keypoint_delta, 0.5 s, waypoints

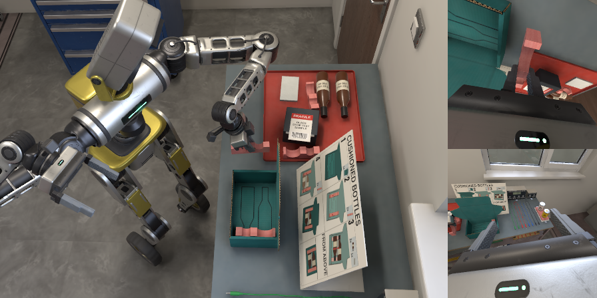R -343 903 447, 84 40 -37, -24 -34 -91, 110. L -4 1288 793, 36 93 1, -3 0 100, 21. Base. Camera 1438, -6 85 52, 100 7 0

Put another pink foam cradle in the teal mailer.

R500500500 L506526404504501488498501497 B500500500
